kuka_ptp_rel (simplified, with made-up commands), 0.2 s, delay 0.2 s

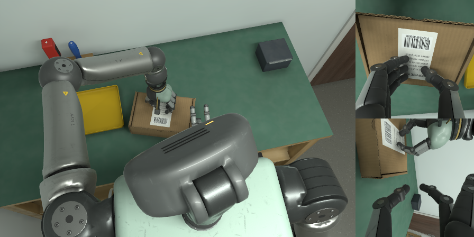R joints -18 21 -65 127 69 -15 -12, 400 -78 986, 95 2 -30, 30 -2 95, 20, tips 0 -20 145, 23 102 129, 0 18 147, -23 101 131. L joints 91 12 -117 84 -61 5 59, 531 39 916, -2 -5 -100, 24 97 -5, 26, tips 0 23 145, 23 -21 146, 0 -21 146, -23 -21 146. Torso joints 845. Base. Camera -19 50 2004, 41 -5 -91, -13 -99 0

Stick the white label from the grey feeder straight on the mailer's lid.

R: PTP_REL {A1 -0.07, A2 -0.07, A3 -0.09, A4 0.05, A5 0.07, A6 0.14, A7 -0.17}
R: GRIP(20.7)
L: PTP_REL {A1 0.87, A2 1.21, A3 0.69, A4 3.02, A5 -0.73, A6 -0.69, A7 1.42}
L: GRIP(26.4)
